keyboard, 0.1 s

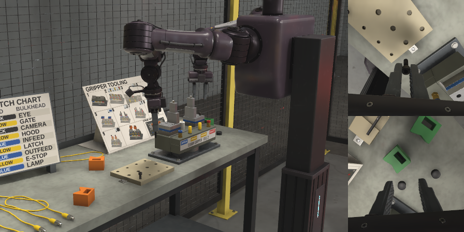R 128 496 2252, 0 100 0, 99 0 13, 38. L -62 509 1762, 8 100 0, -10 0 100, 12. Base. Camera 657, 0 25 97, 100 -1 0

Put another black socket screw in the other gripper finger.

L> d3 r6 w22 e3 x12
